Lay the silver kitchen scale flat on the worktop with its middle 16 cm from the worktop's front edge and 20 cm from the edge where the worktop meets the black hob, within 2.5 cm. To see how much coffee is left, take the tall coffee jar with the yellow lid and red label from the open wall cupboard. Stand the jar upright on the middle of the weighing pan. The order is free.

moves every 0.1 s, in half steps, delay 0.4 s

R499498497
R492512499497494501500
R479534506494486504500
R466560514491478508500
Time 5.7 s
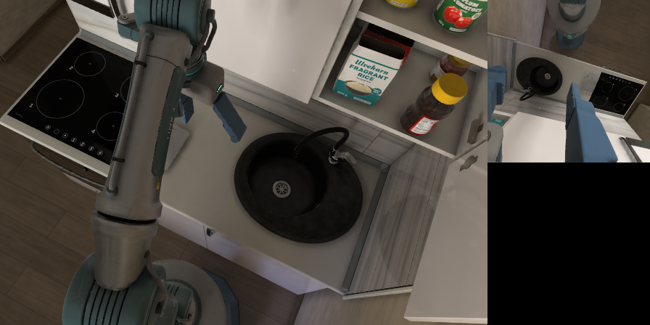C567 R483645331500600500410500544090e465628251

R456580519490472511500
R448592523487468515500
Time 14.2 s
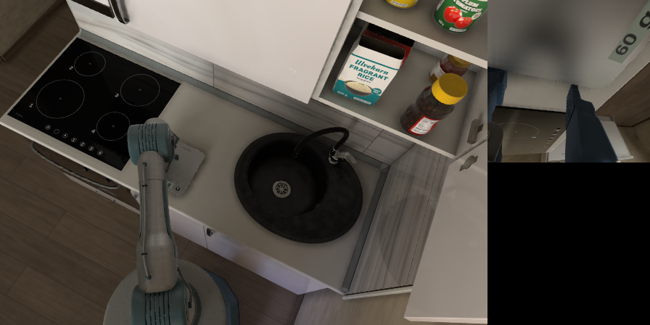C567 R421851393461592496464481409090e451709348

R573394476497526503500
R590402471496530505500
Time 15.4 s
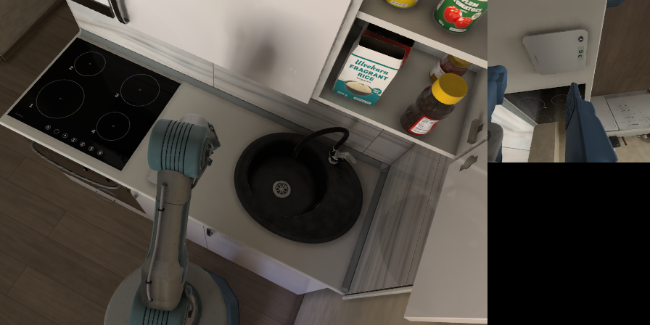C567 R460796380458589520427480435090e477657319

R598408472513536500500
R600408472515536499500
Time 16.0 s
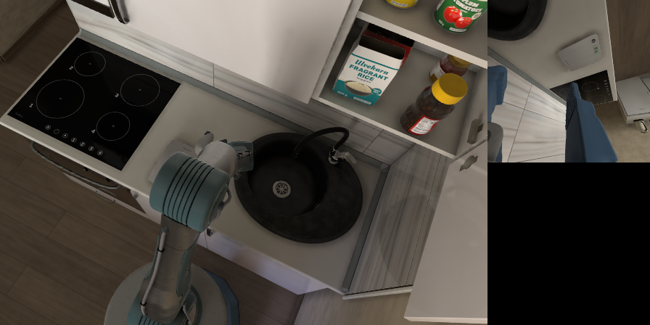C567 R491768371468584545408483466090e485639290

R602408473519534494500
R602406473519532494500
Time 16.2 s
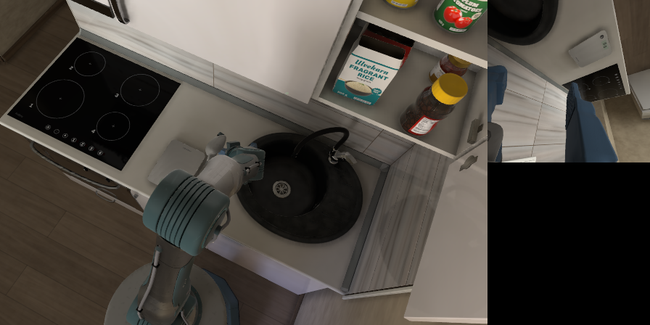C567 R501758368475581554404485477090e484635281

R602406473520532492500
R602406473520532492500
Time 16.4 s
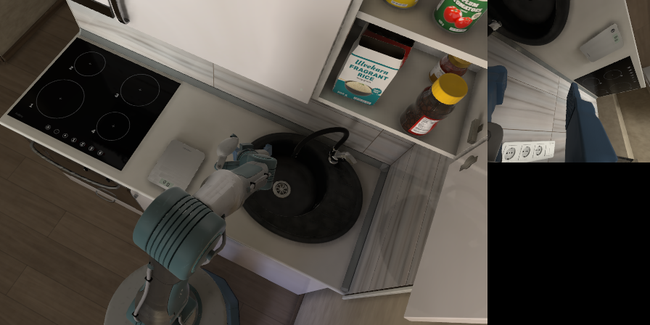C567 R509751366481578559402487485090e482632272

R603406471520530492500
R601406470520528490500
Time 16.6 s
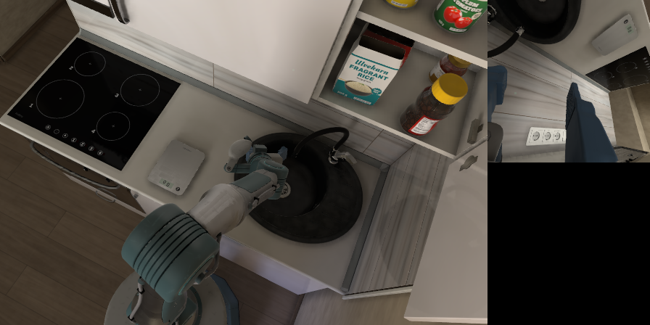C567 R522740362492573568401490499090e479630266

R601406470518528489500
R601404470518528489500
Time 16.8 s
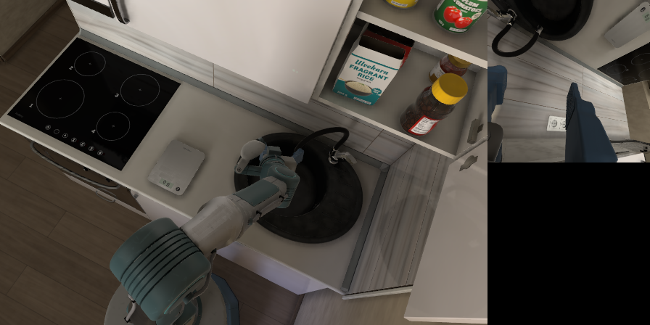C567 R532730359501568573401492509090e477629260

R601404469518526489500
R599404468518524489500
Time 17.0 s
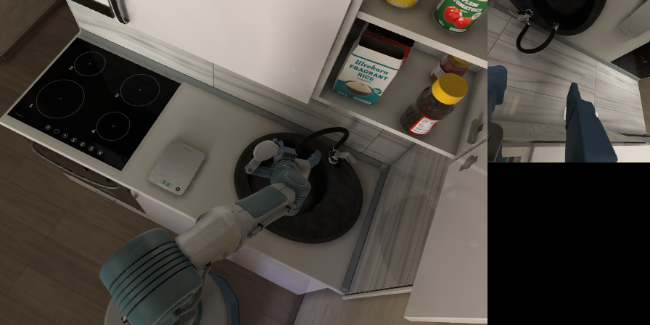C567 R543721356511563577402493519090e474629257

R599406468518524489500
R599406468518522489500
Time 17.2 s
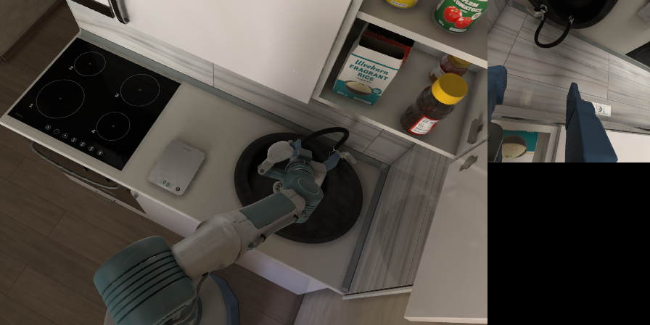C567 R554712353520557580404495528090e473628255

R598408472518520489500
R596416492515514488500
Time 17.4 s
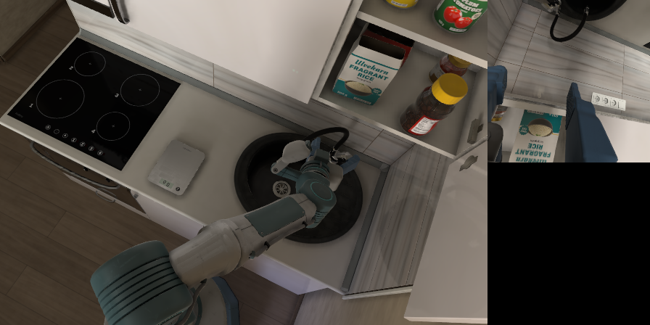C567 R561704350527553580406496534090e472628253

R588432515511508487500
R566458535508502490500
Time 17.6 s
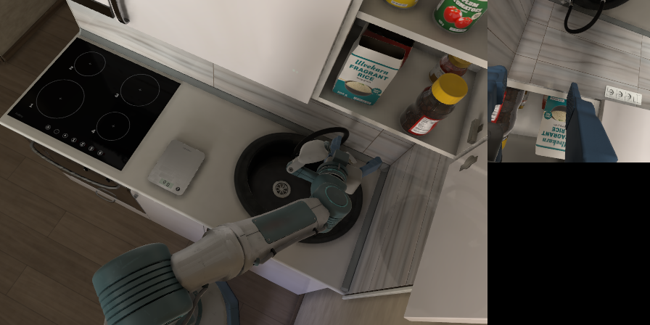C567 R572695347535547581409497541090e473628253

R540480539504498493500
R514492526
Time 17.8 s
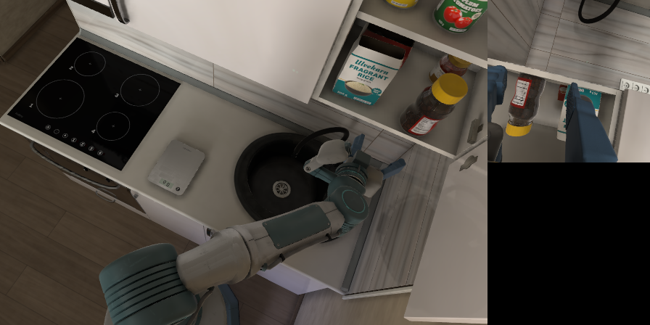C567 R583685344543540581412497548090e475628253

R499494508
hold
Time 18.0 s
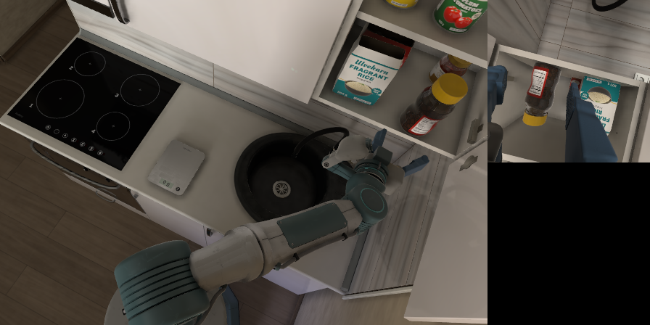C567 R592677343547535581414498551090e480629256

R494496498
hold
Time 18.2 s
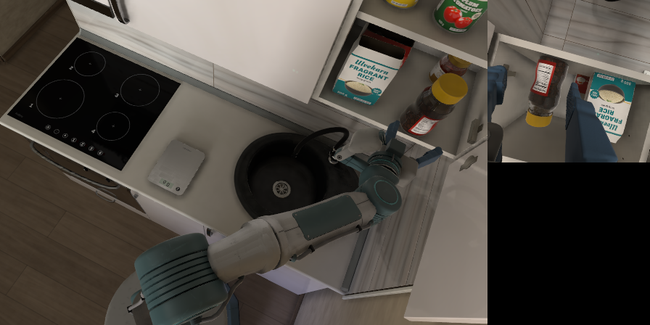C567 R600674348548532582414500551090e485630258

hold
R496498501
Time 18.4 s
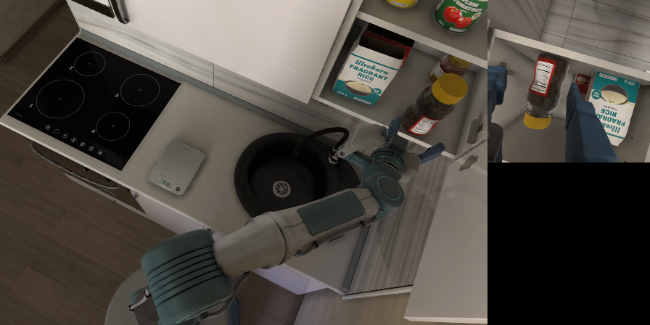C567 R601674350548531582414500551090e486631258

R491498501
hold
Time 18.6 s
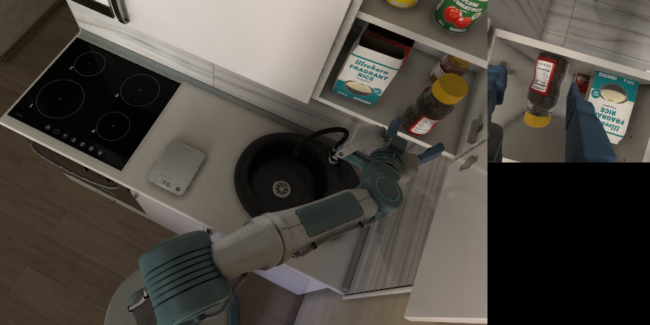C567 R601673349548531582414500551090e486631258

R494498500
hold
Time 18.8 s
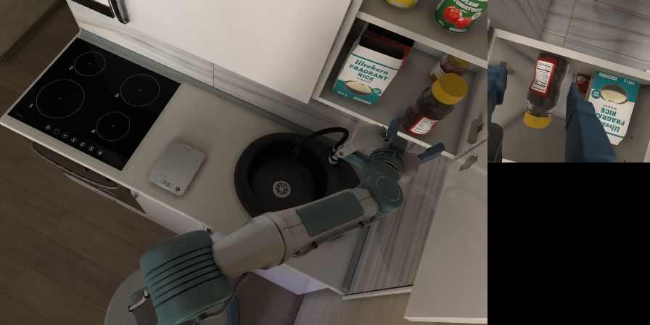C567 R601674349548531582414500551090e486631259

hold
R511498510
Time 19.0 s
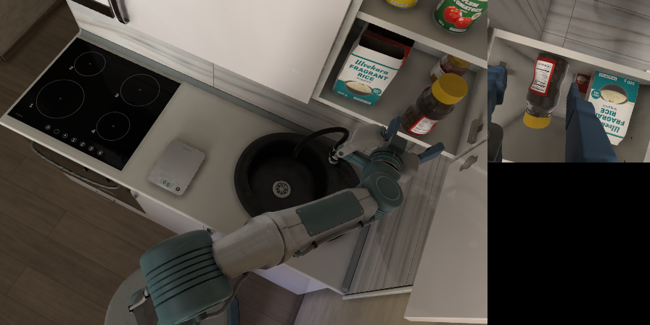C567 R601674350548531582414500551090e486631259

R523498525
R530498537
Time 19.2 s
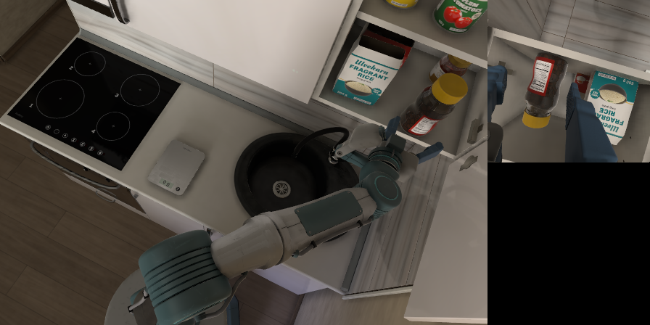C567 R600674350548531582414500551090e485631259

R526498542
R520496541
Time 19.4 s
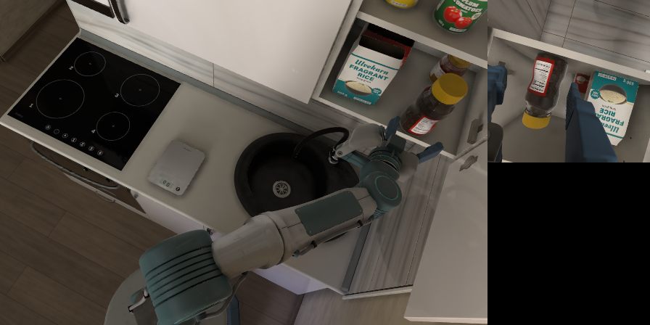C567 R600674350548531582414500551090e486631259

R516496535
R513494530
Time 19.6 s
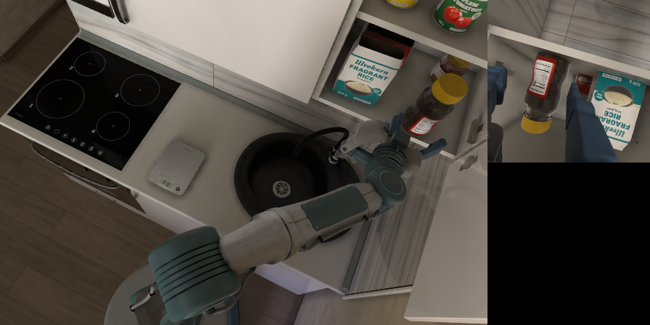C567 R604674353548531582414500551090e489632260

R514494528
R512496527
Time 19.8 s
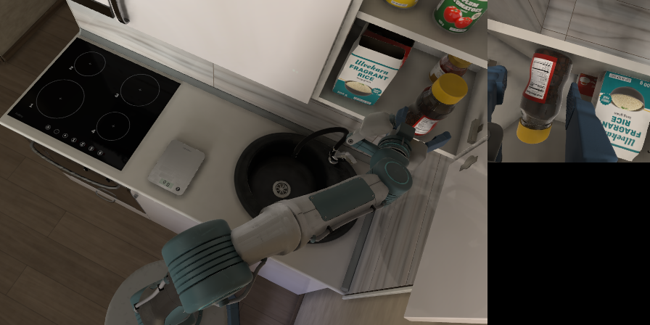C567 R607674358548531582414500550090e492633263

R511498523
R508498513
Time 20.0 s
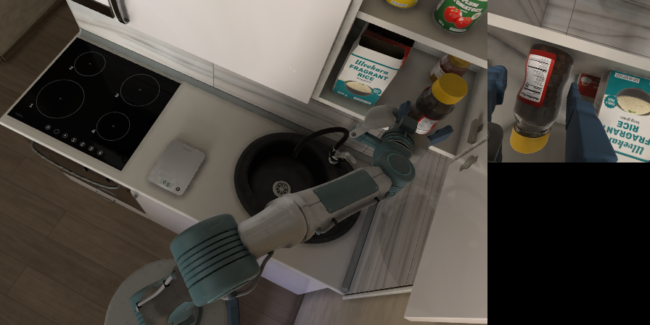C567 R609674362548531582414500551090e495634265

R508494503
R503494497
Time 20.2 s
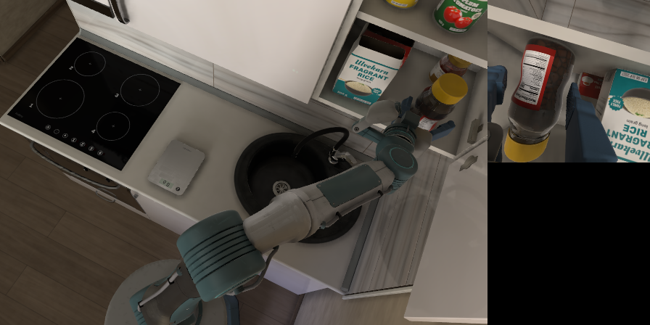C567 R611674365548531582414500551090e498635267

hold
R496498499
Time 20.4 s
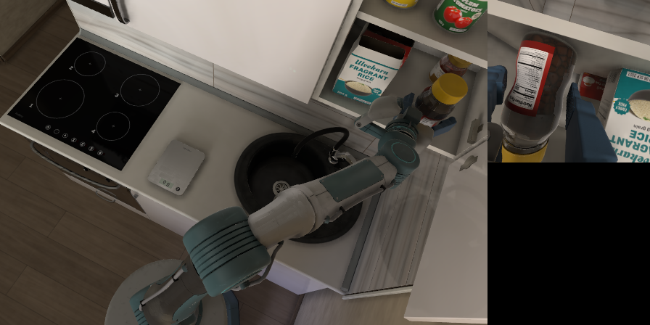C567 R613674367548531582414500551090e500636269

R496498499500500500460
R496498499500500500460
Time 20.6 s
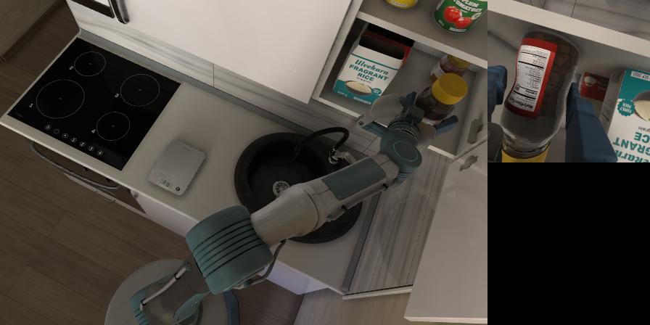C567 R614674368548531582414500551090e501637269

R496496499500500500460
hold
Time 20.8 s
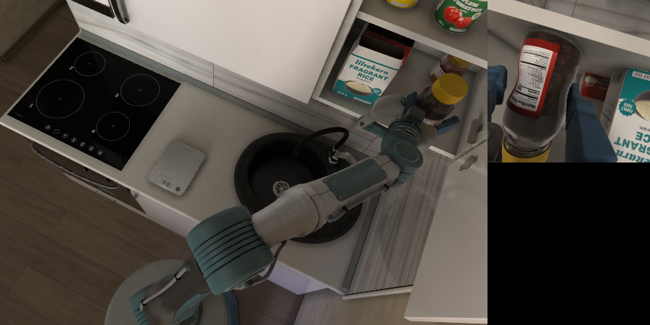C567 R614674367548531582414500551090e501637269

R496496499501500498490
R496496499501500498490
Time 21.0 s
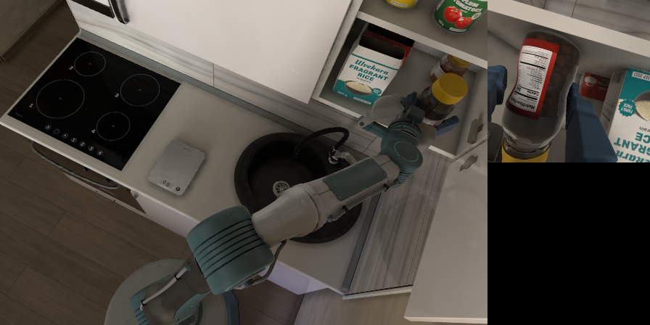C567 R614674367548531582414500551090e501637269

R494496498500500500490
R494492498
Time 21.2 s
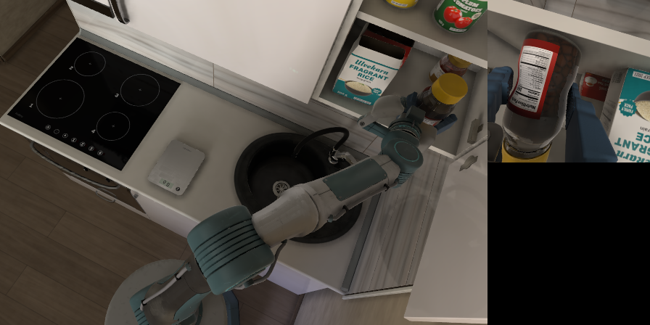C567 R614674367548531582414500551084e501637269

R494486498
R494476498
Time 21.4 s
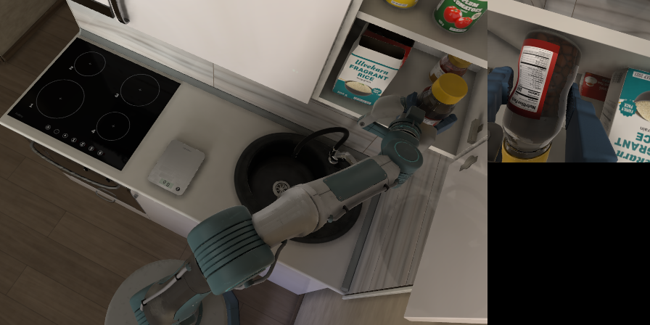C567 R614674367548531582414500551084e501637269

R496470494
R494476494
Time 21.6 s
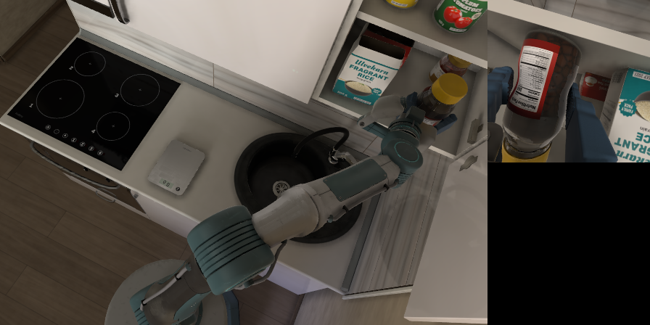C567 R614674367548531582414500551083e501637269

R493486496
hold
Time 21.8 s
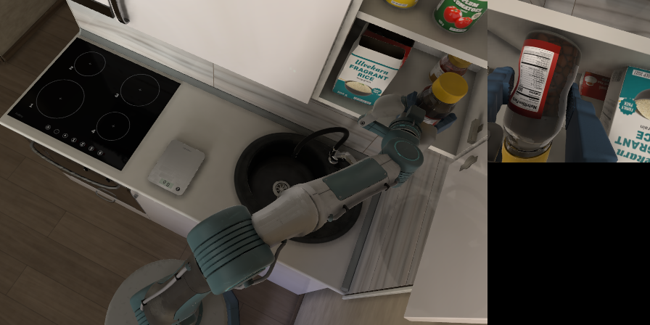C567 R614673368548531582414499551083e501637269

hold
R494494498499500497500
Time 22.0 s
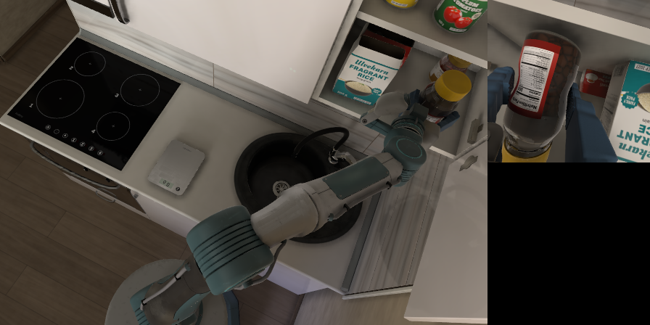C567 R614671367548531582414499551083e500637269

R495494496
R488494485
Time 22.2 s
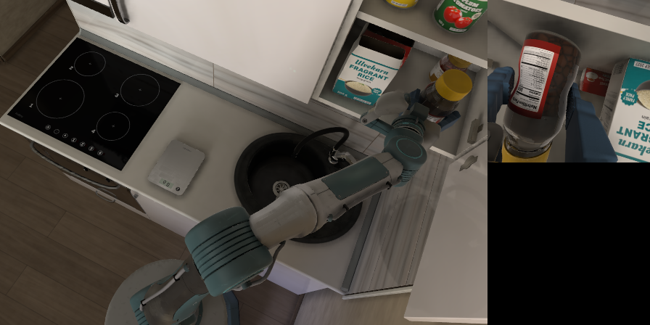C567 R614670367548531582414499551083e500637269

R476494465
R462492439
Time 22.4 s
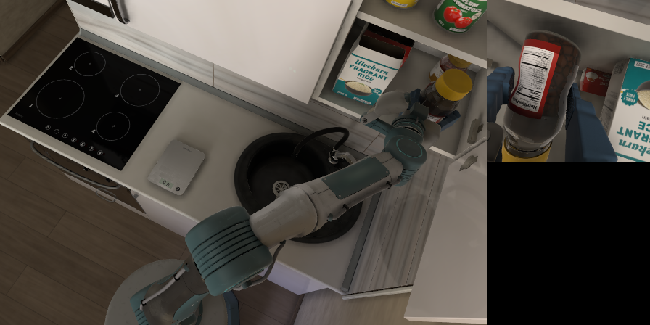C567 R614670367548531582414499551083e500637269

R448492415
R438500408498498499500
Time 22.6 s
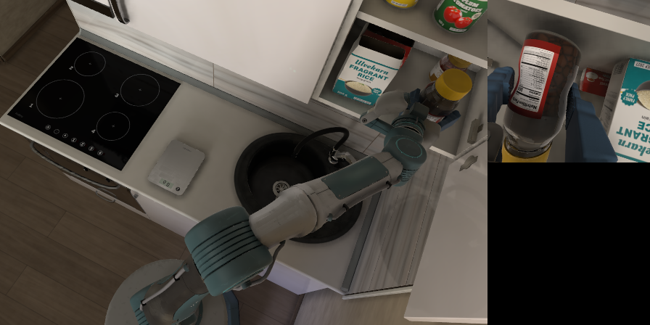C567 R614670367548531582414500551083e500636269

R429510411498494499500
R421526433498486499500
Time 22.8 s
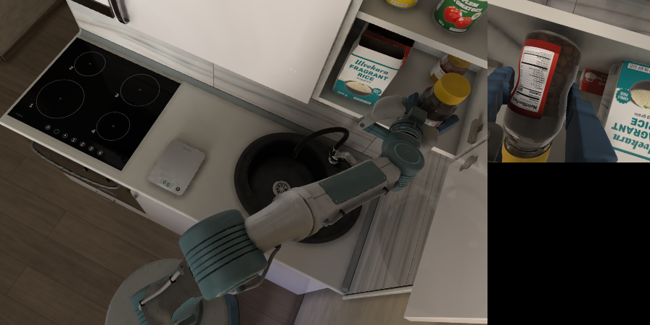C567 R612670364548531582414500551083e498635267

R413546462498476499500
R408564492498466499500
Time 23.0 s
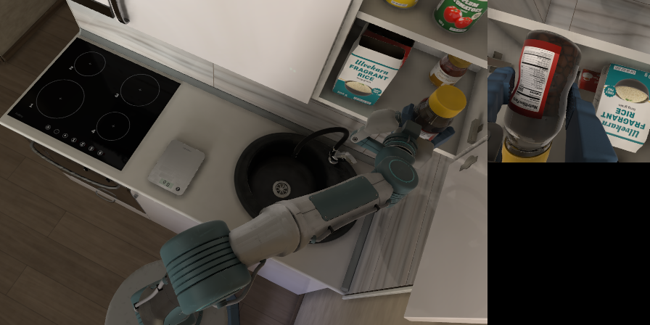C567 R606670353549530582414500551082e492633262

R409574514497462501490
R410576523499460502500
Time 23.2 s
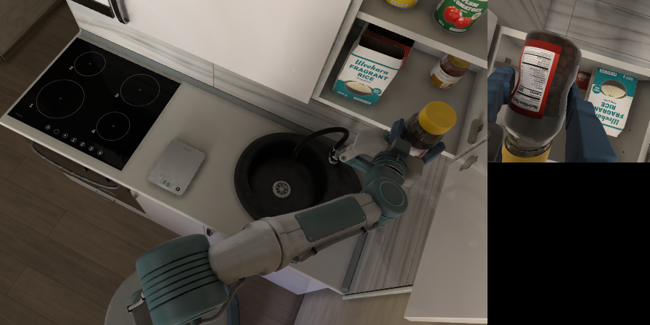C567 R598671345547530583413500549082e484630257

R409576526500460500500
R410574524500460500500
